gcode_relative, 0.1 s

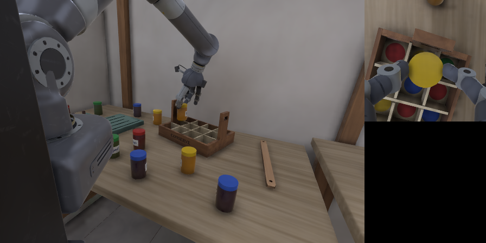R 635 -293 158, 25 28 -93, 84 -54 6, 42, tips 0 -33 175, 30 95 176, 0 32 178, -30 97 176. Base. Camera -227 -222 364, 94 -8 -33, -7 -100 5

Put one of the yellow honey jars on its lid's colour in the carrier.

G91 G1 X0.1 Y-0.1 Z-2.1 A0.0 B0.0 C0.0 S27.8
